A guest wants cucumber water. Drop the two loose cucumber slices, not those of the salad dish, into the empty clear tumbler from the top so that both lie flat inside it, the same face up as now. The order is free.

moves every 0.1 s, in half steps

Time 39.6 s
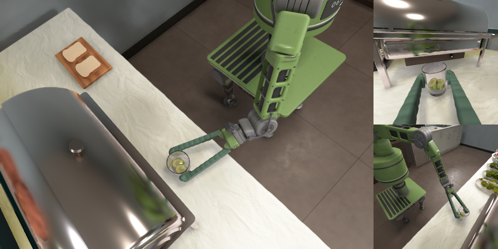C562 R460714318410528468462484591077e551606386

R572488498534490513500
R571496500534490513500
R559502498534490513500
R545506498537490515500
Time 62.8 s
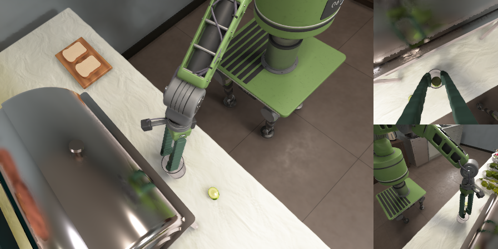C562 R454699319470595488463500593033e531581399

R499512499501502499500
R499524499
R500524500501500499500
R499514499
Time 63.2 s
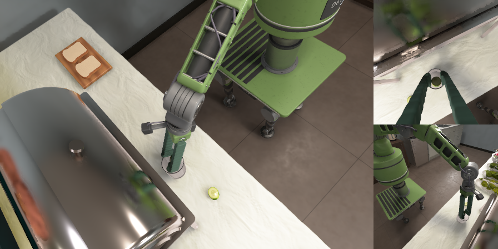C562 R454703319471595489464499593033e530585399

R500506500
hold
hold
hold
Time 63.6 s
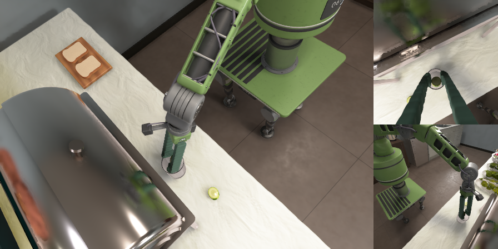C562 R454704319471595489463500593033e530586399

R500500500500500500527
hold
R500500500
hold
hold
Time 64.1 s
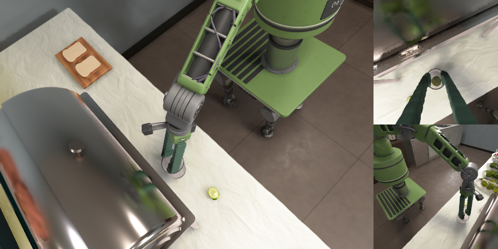C562 R454704319471595489463500593038e530586399

hold
hold
hold
hold
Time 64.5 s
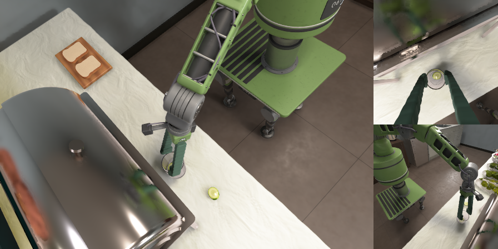C562 R454704319471595489463500593060e530586399

hold
hold
hold
R501490499499494504500
R503480497499486510500
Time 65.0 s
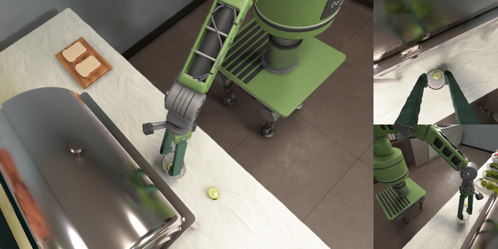C562 R454703319470594488460499592060e531584399

R511472491499478516500
R521474484499472518500
R533478476498468517500
R540484474496466516500
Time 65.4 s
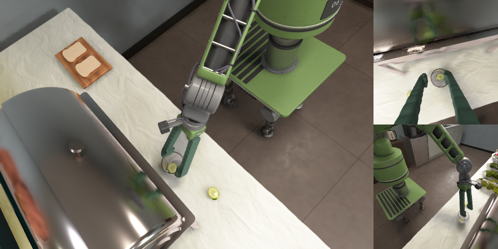C562 R459697315461590479442494581060e536571399

R543492471495466514500
R543496469493466513500
R541500470492464509500
R543500471490464507500
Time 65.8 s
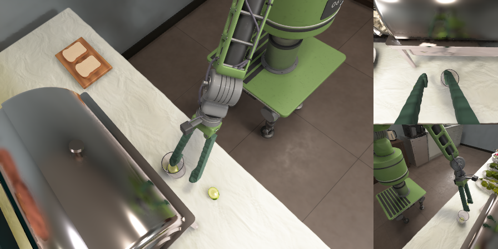C562 R468697308460584464423491564060e540564399

R543502474489464506500
R544504473487464505500
R541506473485466505500
R543510474485466502500
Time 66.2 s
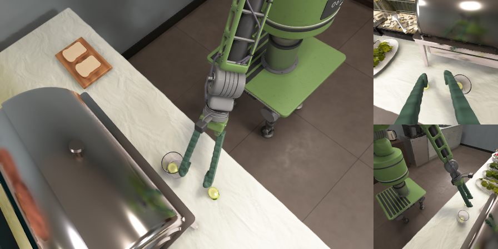C562 R477697302468578447410492542060e539561400

R543518477484466499500
R540526480486466498500
R533532482484466496500
R528536485481466497500
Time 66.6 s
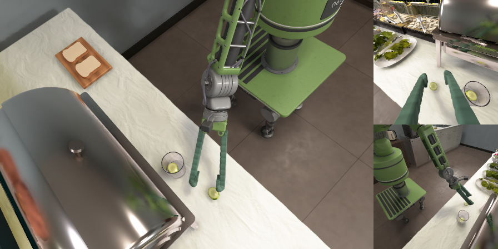C562 R485703297484572432402496519060e535567401

R521540489480468495500
R514542491480470495500
R510546495480472495500
R506546500480474495500
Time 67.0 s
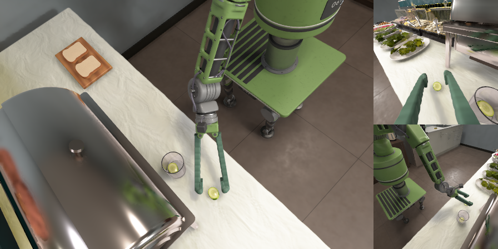C562 R488712295502562421400501497060e525582403

R501544501481476497500
R501538501484480499500
R500526503489488500500
R499514501493494499500
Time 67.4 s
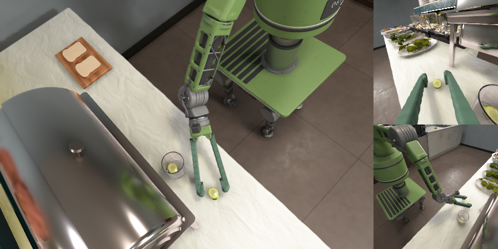C562 R488719296513554417401500484060e519598407

R500506500
R500504500
hold
hold
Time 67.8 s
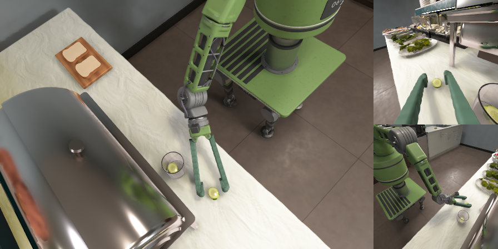C562 R488720296514553416401501484060e519600407

R501508493499500501500
R502518486
R504524487501498501500
R501524493
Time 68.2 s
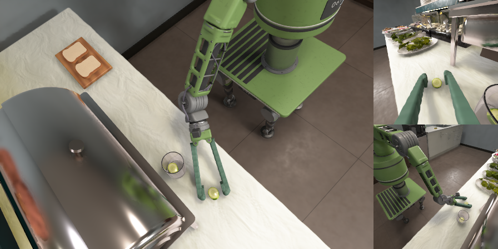C562 R489724293515553417401500483060e520605407

R499518499
R500514500
hold
R500504500
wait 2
R500506500
R500508500
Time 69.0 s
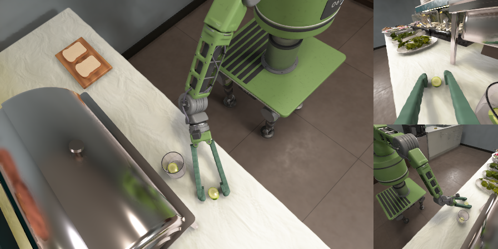C562 R489726293515553416401500483060e520608407

hold
hold
R500510500
R500512500
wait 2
R500504500500500500490
R500496500499500501490
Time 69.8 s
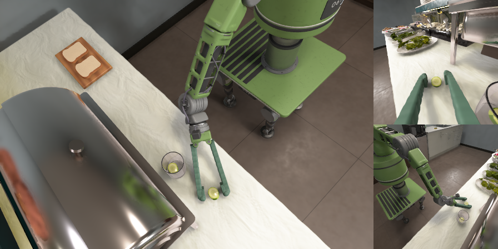C562 R489726293515553416401500483060e520608407

R500496500500500503490
R500496500
hold
R500500500500500497474
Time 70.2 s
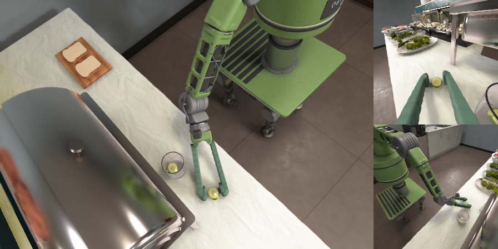C562 R489725293514553416401499483047e520607406

hold
R499500501500500500500
hold
R500500500
hold
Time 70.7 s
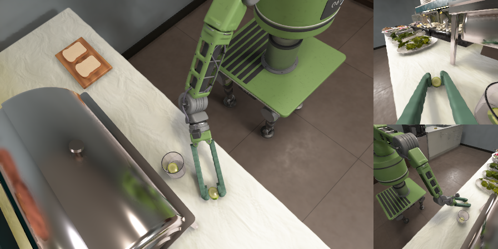C562 R489725293514553416401500483033e520607407

hold
R500488500
R500474500
R500460500
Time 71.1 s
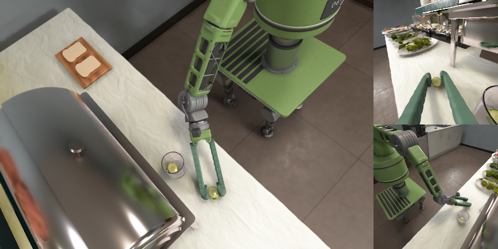C562 R489722294514553416401500483033e520604407

R501460501
R500466500
R500480500
R500492500
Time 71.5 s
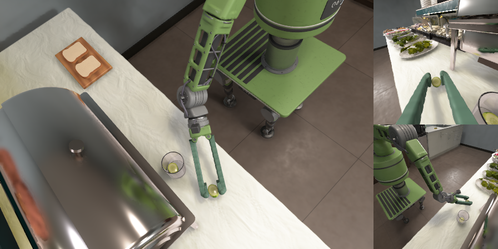C562 R489716294514553416401500483032e520597406

hold
hold
hold
R489490506503502500500
R478476512507502501500
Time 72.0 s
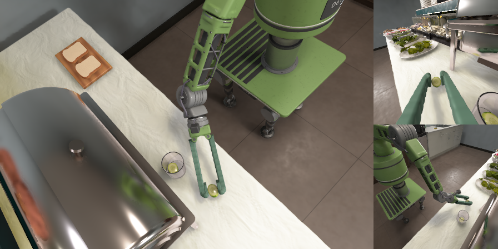C562 R488715294514554417401500484032e519596407

R464464518511502502500
R454458526514504502500
R442448533517506502500
R432442538520506502500
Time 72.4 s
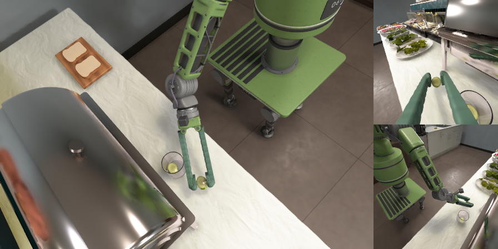C562 R480707298511560421401500486032e518584410

R423450546521506503500
R420464549520506502500
R424480547518506501500
R434496542517506502500
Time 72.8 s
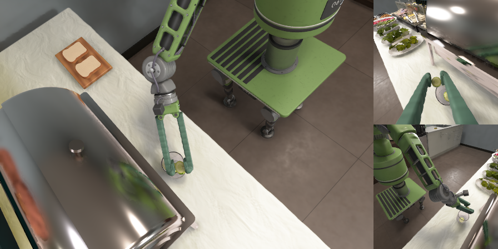C562 R462697310507572431400501491032e514578416

R448506533514504502500
R463510526510502501500
R478508515506502500500
R489504506503502503500
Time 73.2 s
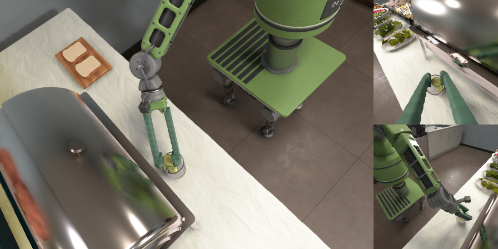C562 R453698316505577437400501493032e512581418

hold
R500500500
hold
hold
hold
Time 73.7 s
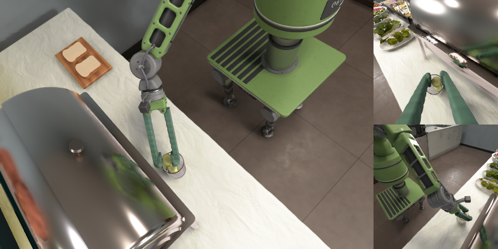C562 R452699316504578437400500494032e512580418

R501512501
R501522501500502497500
R500522500
R499514501
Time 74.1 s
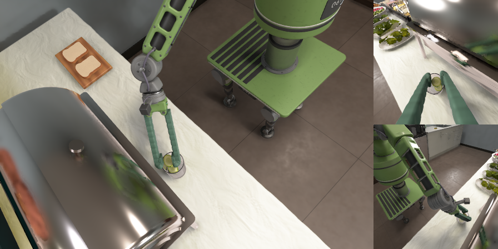C562 R453702316504578437400501494032e512583417

hold
hold
hold
R501500499500498500528
hold
